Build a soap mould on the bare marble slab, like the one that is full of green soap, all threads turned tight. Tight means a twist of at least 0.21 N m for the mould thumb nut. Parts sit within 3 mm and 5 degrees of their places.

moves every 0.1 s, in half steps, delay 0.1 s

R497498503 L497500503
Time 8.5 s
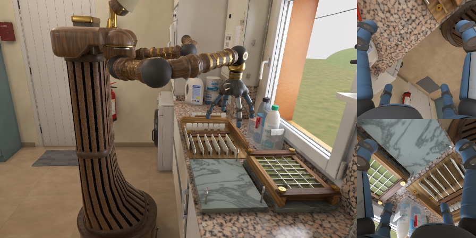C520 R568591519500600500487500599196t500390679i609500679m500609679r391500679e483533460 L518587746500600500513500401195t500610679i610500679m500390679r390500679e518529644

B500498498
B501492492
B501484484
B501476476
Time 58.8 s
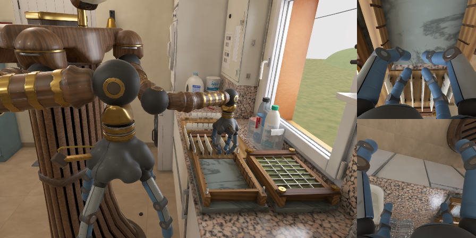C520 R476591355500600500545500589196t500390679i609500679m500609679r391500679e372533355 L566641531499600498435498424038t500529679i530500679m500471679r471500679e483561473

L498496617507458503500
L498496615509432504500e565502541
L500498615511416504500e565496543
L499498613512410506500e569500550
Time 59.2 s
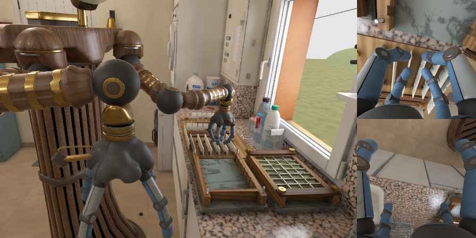C520 R476591355500600500545500589196t500390679i609500679m500609679r391500679e372533355 L566641556497600502461500408038t500529679i530500679m500471679r471500679e497563481

L499498613510410508500e575500561
L501496613509410510500
L501498613507410511500
L499498613505410511500e583498594
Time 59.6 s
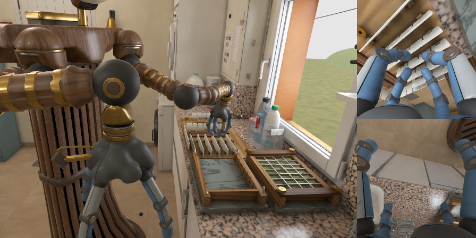C520 R476591355500600500545500589196t500390679i609500679m500609679r391500679e372533355 L567640581489599504528507404038t500529679i530500679m500471679r471500679e514562494

L499498613502412510500e581490603
L500498615500412510500e577490614
L500498615498410511500e575488631
L498498615496410511500e567486639
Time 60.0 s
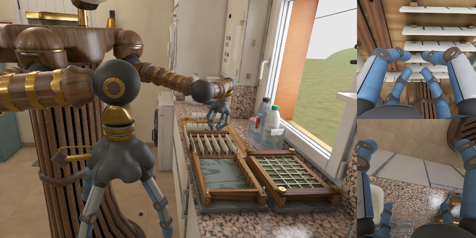C520 R476591355500600500545500589196t500390679i609500679m500609679r391500679e372533355 L567640605480598495581514443038t500529679i530500679m500471679r471500679e533560517

L498498615494410510500e555486641
L498498615494410508500e543488642
L495496614491410506500e533482646
Re508496500 L495496614491412504500e521482645
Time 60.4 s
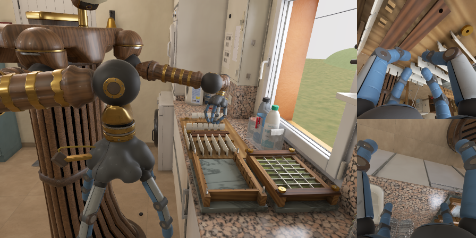C520 R476591355500600500545500589196t500390679i609500679m500609679r391500679e372534355 L567640629481595477598521507038t500529679i530500679m500471679r471500679e546557549

L495498612490416502500e509482637
L495498604492424500500e501480621
L495500585496446499500
L496498564498470498500
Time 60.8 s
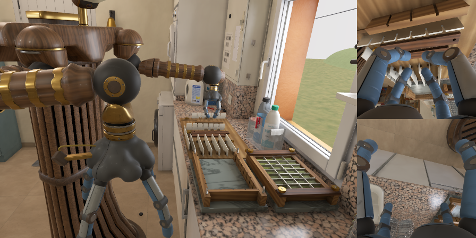C520 R476591355500600500545500589196t500390679i609500679m500609679r391500679e372532355 L567639653497593462574527561038t500529679i530500679m500471679r471500679e549553580

L500496535500486498500
hold
hold
hold
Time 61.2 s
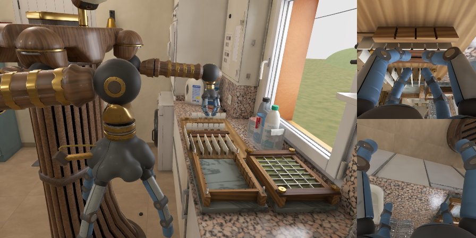C520 R476591355500600500545500589196t500390679i609500679m500609679r391500679e372533355 L567639662503592461565528571038t500529679i530500679m500471679r471500679e548553589

hold
hold
hold
L498498498
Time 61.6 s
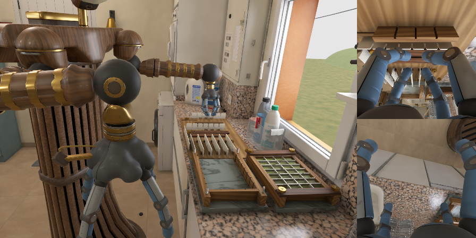C520 R476591355500600500545500589196t500390679i609500679m500609679r391500679e372533355 L567639662504592461565527571038t500529679i530500679m500471679r471500679e548553589

hold
hold
hold
L494514512504500501500
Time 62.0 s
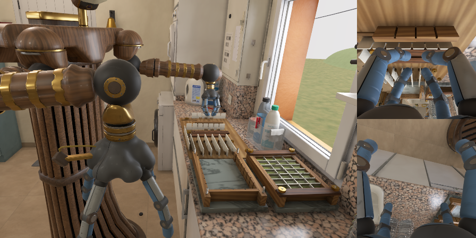C520 R476591355500600500545500589196t500390679i609500679m500609679r391500679e372533355 L567639661504592461565527571038t500529679i530500679m500471679r471500679e548553589

L493532524509500502500
L493552524511500502500
L496560519510500500500e497532495
L496554509508500500500e498530498
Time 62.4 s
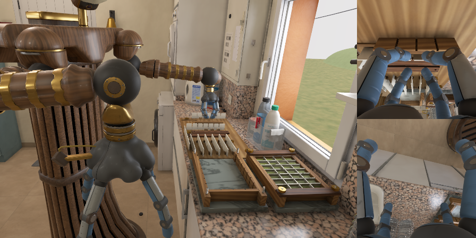C520 R476591355500600500545500589196t500390679i609500679m500609679r391500679e372533355 L566648666502594467565524573038t500529679i530500679m500471679r471500679e547557589

L498540502e497522497
L498532500
L496526499
L496514501
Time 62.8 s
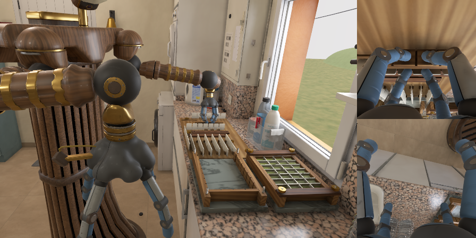C520 R476591355500600500545500589196t500390679i609500679m500609679r391500679e372533355 L566657666502595469565522573039t500529679i530500679m500471679r471500679e547563590

hold
L498498500
hold
Lt500498500i498500500m500502500r502500500
Lt500495500i496500500m500504500r504500500
Lm500505500r504500500
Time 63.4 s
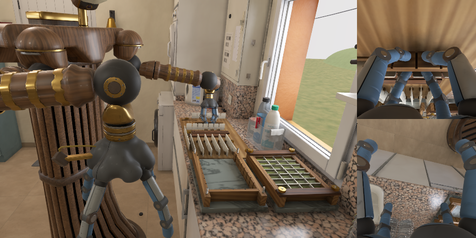C520 R476591355500600500545500589196t500390679i609500679m500609679r391500679e372533355 L566658667502595470565522573038t500529679i530500679m500471679r471500679e546564590

Lt500495500i496500500m500505500r505500500
Lt500495500i496500500m500505500r505500500
Lt500501500i496500500m500501500r505500500
Lt500501500i495500500r500500499
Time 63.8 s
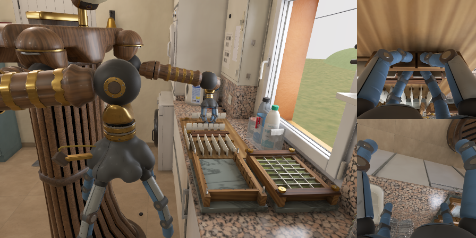C520 R476591355500600500545500589196t500390679i609500679m500609679r391500679e372533355 L566658667502595470565522573028t500524679i525500679m499476679r475500679e546564590

Lt500497499i499500500m501503499r503501499
Lt500493498i494500497m501508497r507501497
Lt500492496i492500495m501511495r511501495
L498496500t500493497
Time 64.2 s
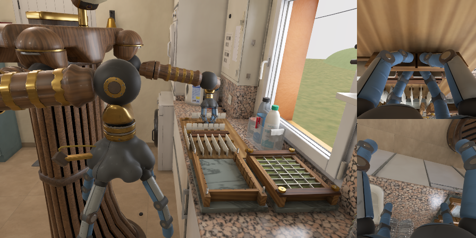C520 R476591355500600500545500589196t500390679i609500679m500609679r391500679e372533355 L566658667502595470565522573026t500523679i523500679m499477679r477499679e546564590

L498480500i493498496m501508496
L498456502i494497497r507503497
L502430518500504500500m502506497
L506410536500510500500e501456531
